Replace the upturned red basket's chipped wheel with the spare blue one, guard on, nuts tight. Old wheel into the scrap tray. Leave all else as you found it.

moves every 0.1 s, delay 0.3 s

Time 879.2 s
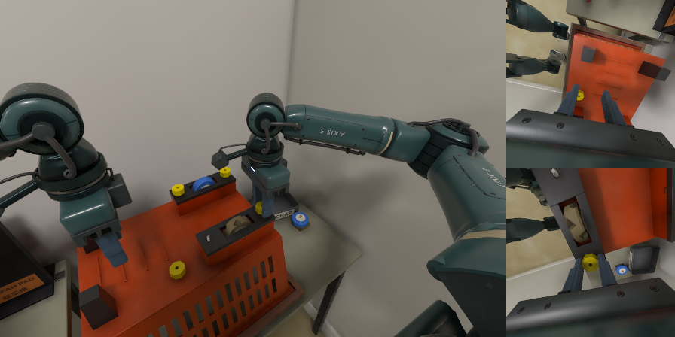C535 R505591339500600499446500584027e579549329 L447579305500600500444500583042e389527257

R500500500500444501500e500498500
R500500500500443501500
R501500500500443501500
R501500500500443501500
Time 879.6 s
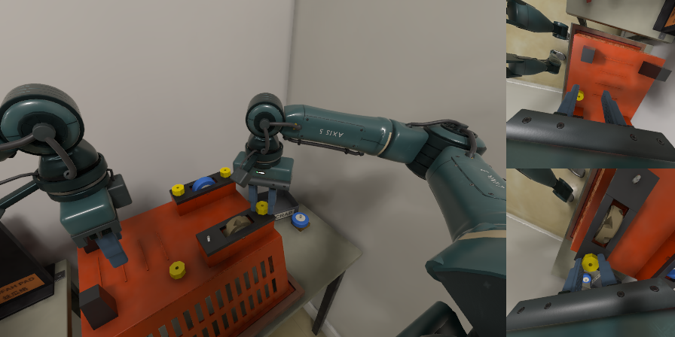C535 R506591339500600499402501518027e578549329 L447579305500600500444500583042e389527257

R501500500500443501500
R501500500500443501500
R501500500499443501500
R501500500499443501500e503498499
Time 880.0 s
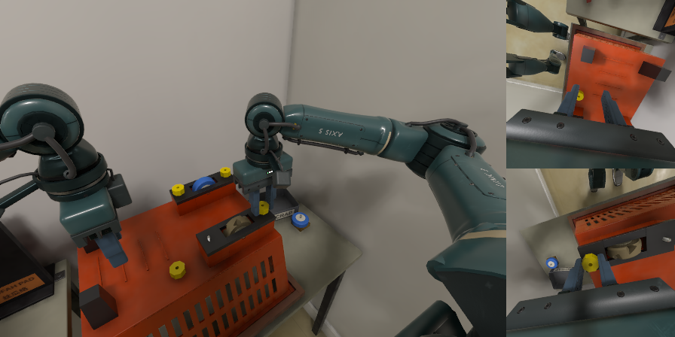C535 R506591339501600500413501450027e578549329 L447579305500600500444500583042e389527257

R501500500499443501500
R501500500499444501500
R501500500500443500500
R501500500500442500500
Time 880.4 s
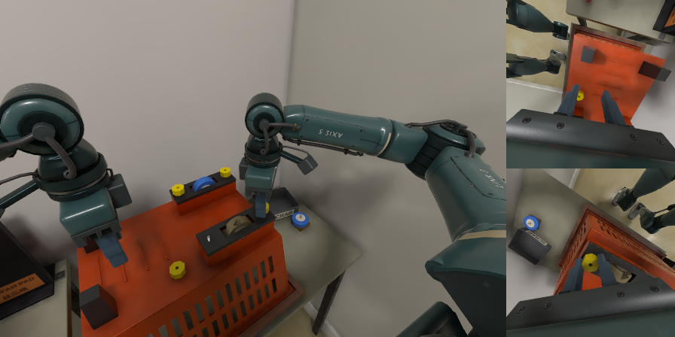C535 R505591340501600500488501401027e579549329 L447579305500600500444500583042e389527257

R501500500500443500500
R501500500500443500500
R501500501500443500500e500498500
R501500501500443500500
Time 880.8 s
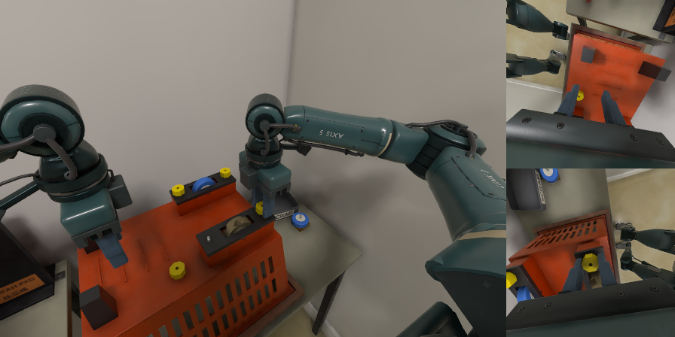C535 R505591339500600501563500422027e579549329 L447580305500600500444500583042e389528257

R501500501500443500500
R501500501500444500500
R500500500500443500500
R500500500500443500500
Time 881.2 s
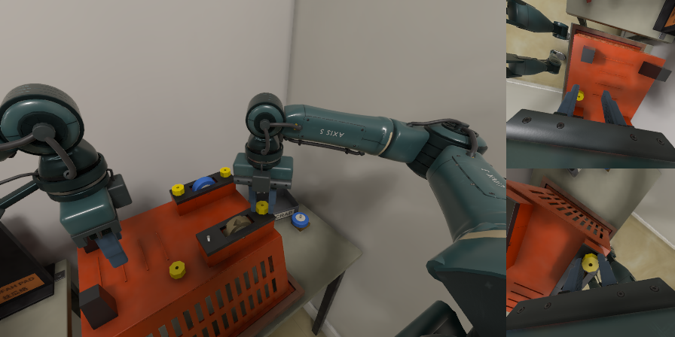C535 R506590340500600501600500493027e579549329 L447579305500600500444500583042e389527257

R500500500499443501500e500496500
R500500500499447500510
R500500500500466500500
R500500501500486501500
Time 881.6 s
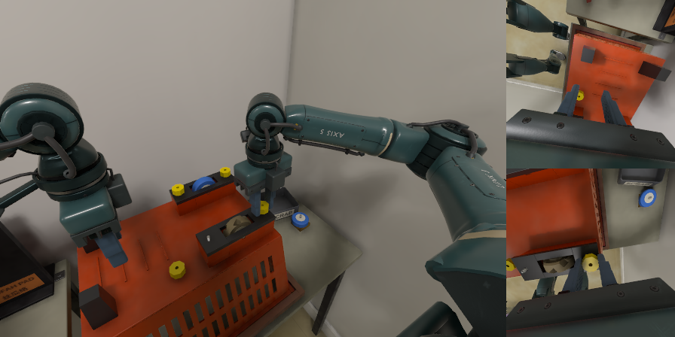C535 R505590339500600501574499568027e579549329 L447579305500600500444500583042e389527257

hold
hold
hold
R500500500500523499500
